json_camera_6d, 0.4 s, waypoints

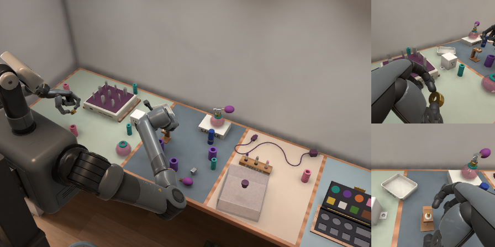R -107 17 1609, -42 44 79, 77 -29 57, 31, tips 17 14 109, 27 79 110, 6 44 75, -13 40 67. L -506 -55 1634, 42 86 28, -66 50 -55, 10, tips 17 -27 108, 25 -62 109, 6 -45 64, -14 -43 56. Base. Camera 1230, 3 -73 -68
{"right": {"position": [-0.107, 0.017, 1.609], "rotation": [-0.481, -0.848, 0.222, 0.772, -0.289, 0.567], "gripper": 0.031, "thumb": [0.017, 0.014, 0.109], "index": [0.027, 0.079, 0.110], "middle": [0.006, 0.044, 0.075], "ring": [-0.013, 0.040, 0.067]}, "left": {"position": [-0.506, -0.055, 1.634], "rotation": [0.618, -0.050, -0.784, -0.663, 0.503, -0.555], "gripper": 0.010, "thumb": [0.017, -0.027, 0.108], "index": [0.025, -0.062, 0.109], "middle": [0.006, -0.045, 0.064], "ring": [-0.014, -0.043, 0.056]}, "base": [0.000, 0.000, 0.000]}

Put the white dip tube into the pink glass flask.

{"right": {"position": [-0.075, 0.009, 1.614], "rotation": [-0.186, -0.935, 0.303, 0.929, -0.067, 0.363], "gripper": 0.031, "thumb": [0.017, 0.014, 0.109], "index": [0.027, 0.079, 0.110], "middle": [0.006, 0.044, 0.075], "ring": [-0.013, 0.040, 0.067]}, "left": {"position": [-0.506, -0.055, 1.634], "rotation": [0.618, -0.050, -0.784, -0.663, 0.503, -0.555], "gripper": 0.000, "thumb": [0.019, -0.038, 0.103], "index": [0.024, -0.050, 0.103], "middle": [0.006, -0.045, 0.063], "ring": [-0.014, -0.043, 0.056]}, "base": [0.000, 0.000, 0.000]}
